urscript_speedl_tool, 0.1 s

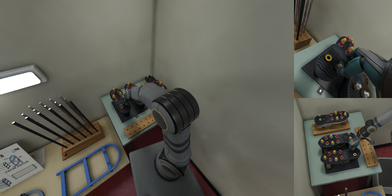R -144 552 436, 1 100 -1, -59 1 81, 4, tips 10 28 104, 15 52 105, 6 38 53. Base. Camera 1490, 0 75 66, 100 0 0

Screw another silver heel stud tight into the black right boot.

speedl(in_tool([-0.003, 0.007, 0.002, 0.00, 0.03, 1.37]), a=5)
rq_move(255)
set_thumb([0.000, 0.000, 0.000])
set_index([0.000, 0.000, 0.000])
set_middle([0.000, 0.000, 0.000])
set_base([0.000, 0.000, 0.00])
